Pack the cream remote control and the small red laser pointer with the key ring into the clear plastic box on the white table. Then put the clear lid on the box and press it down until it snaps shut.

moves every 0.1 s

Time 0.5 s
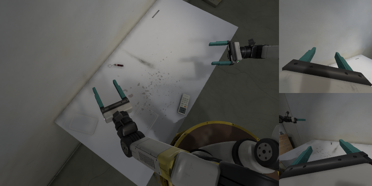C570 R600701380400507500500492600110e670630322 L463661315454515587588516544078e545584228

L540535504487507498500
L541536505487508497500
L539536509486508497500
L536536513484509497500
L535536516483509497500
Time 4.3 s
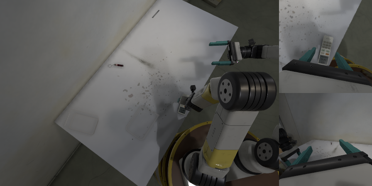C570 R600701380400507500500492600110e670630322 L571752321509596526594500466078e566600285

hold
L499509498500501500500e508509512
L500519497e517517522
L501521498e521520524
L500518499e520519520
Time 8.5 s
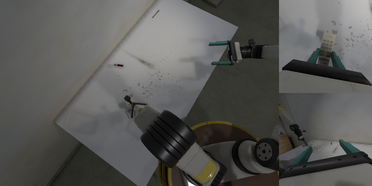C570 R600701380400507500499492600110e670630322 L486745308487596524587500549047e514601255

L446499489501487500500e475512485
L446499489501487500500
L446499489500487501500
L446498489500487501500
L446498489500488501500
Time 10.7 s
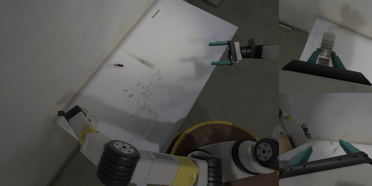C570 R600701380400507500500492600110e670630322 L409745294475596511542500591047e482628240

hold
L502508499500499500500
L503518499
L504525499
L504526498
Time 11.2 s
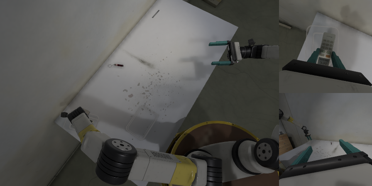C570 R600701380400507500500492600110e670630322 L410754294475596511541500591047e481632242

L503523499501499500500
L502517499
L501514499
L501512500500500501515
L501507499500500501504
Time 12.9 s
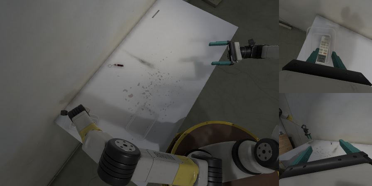C570 R600701380400507500500492600110e671630322 L413745297473596512540500592051e484627243

L521494543501496505500
L522500545501496506500
L523502545502497506500
L523502545502497506500
L523502545501496506500e524501549
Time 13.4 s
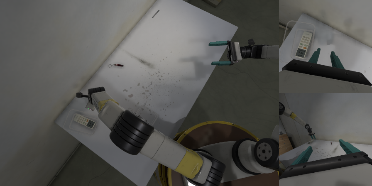C570 R600701380400507500500492600110e670630322 L425745322463592512533501594042e493623264

L523502546501496506500e526504549
L523502545502497506500e526507545
L523503544502497506500
L523502545502496506500
L523503545501496506500
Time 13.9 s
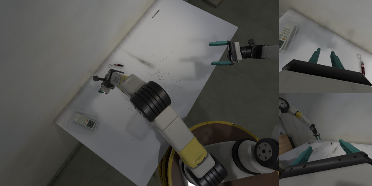C570 R600701380400507500500492600110e671630322 L437747348453587512527501596042e508627288

L522502545501497506500
L522502545502497506500
L522502544502496506500
L523502545502496506500
L523503545501497506500
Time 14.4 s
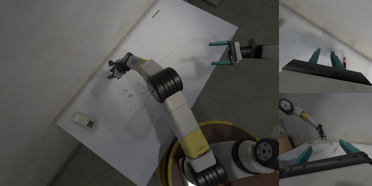C570 R600701380400507500500492600110e671630322 L450749373443581511520501598042e522637305

L523503544501497506500
L522502542502497506500
L520502539502497505500
L515502530502498504500
L510501520501499503500
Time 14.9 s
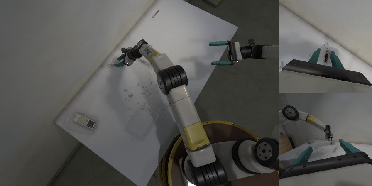C570 R600701380400507500500492600110e671630322 L461751395435575509514500599042e531654317

L505499509
L502499502
hold
hold
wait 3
L499500498
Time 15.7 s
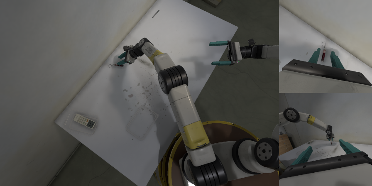C570 R600701380400507500500492600110e671630322 L462751398434575509514500599042e533656318

L498500498
hold
hold
hold
L494508499
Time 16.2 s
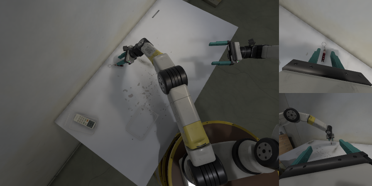C570 R600701380400507500499492600110e671630322 L461751398434574509514500599042e532657318

L488518500
L486523499501500500500
L488521499
L492518500
L495515500
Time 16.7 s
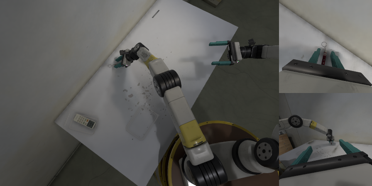C570 R600701380400507500500492600110e671630322 L455763398434575509514500599042e529668319

L498508499
hold
hold
L501499499500500501460
L500499498500500500460
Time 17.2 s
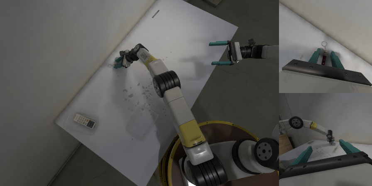C570 R600701380400507500500492600110e671630322 L455764398433574509514500599042e528671319

L500500498500500500460
hold
L501499499500500500472
hold
hold
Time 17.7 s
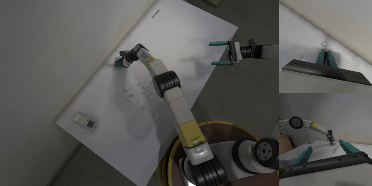C570 R600701380400507500500492600110e671630322 L455764398434574509514500599013e528671319

hold
hold
hold
hold
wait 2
L501499499
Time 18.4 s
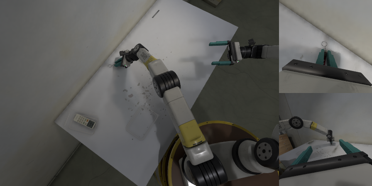C570 R600701380400507500500492600110e671630322 L455764398434574509514500599013e528671319

hold
hold
L501499498
hold
hold
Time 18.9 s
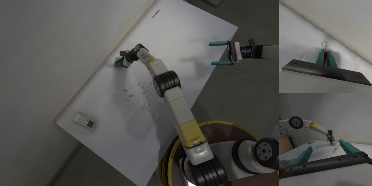C570 R600701380400507500500492600110e671630322 L455764398434574509514500599013e528670319

hold
L500486498
L499473496
L494464486e500466494
L487463474
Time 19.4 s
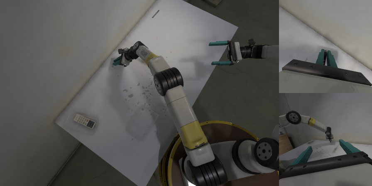C570 R600701380400507500499492600110e671630322 L453753394433574510514499599013e529660318

L482464466500501500500
L479468461
L478473458
L477478455500501500500
L476486454
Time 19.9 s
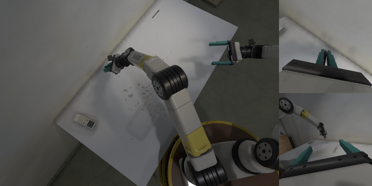C570 R600701380400507500499492600110e671630322 L441738372433574512516499599013e525636306

L475492453
L474497452499500500500
L475499452
L475499452500501500500
L475499451e495492490
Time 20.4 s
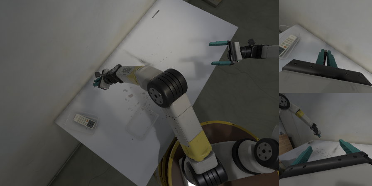C570 R600701380400507500499492600110e671630322 L426737347434574512517500598013e521626297

L475500452e496496493
L475500453500501500500e497499497
L476500453e504506507
L477500454e512517521
L477500455499501500500
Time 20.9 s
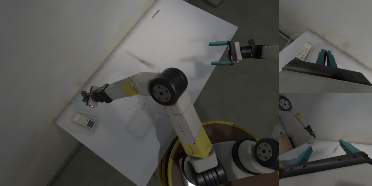C570 R600701380400507500500492600110e671630322 L413737322434574513519500598013e522627300

L476498454
L474498451
L475499451501501501500e482515499
L476500453e479515496
L477499456500501500500e477511490
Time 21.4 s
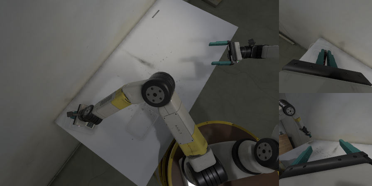C570 R600701380400507500500492600110e671630322 L399737296434574514520500598013e515635300

L481499464
L487499474
L493499486
L498499495
hold
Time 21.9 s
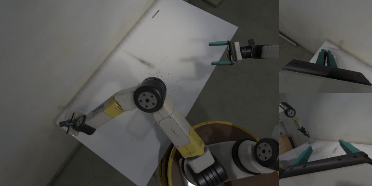C570 R600701380400507500500492600110e671630322 L393737287435574514521500598013e508637296

L501499499
hold
hold
L501499499
hold
hold
L501499500
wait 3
